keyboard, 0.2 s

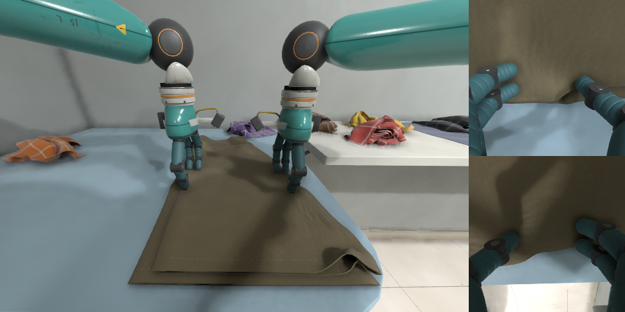R 115 187 297, 1 100 0, 1 0 100, 59, tips 0 -39 145, 12 38 147, -12 38 146. L -101 182 303, 1 100 0, -1 0 -100, 60, tips 0 39 145, 12 -38 146, -12 -38 146. Base. Head 0 25. Camera 168, 0 42 91, 100 0 0

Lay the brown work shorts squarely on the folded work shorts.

R> f3 L> f4
